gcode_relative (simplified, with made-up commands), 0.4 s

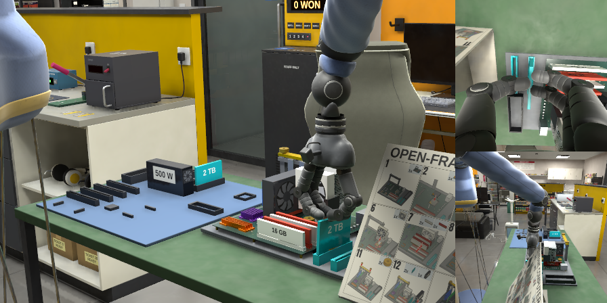R 370 -661 102, -7 2 -100, 46 89 -1, 0, tips 0 -13 159, 15 10 161, -15 10 161. Base. Camera -961 -948 577, 91 34 -24, 34 -94 -4

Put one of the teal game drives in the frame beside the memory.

G91 G1 X-4.1 Y2.4 Z-13.0 A-1.4 B-2.2 C0.0 S0.0
M100 (base) 0.1 0.0 0.0
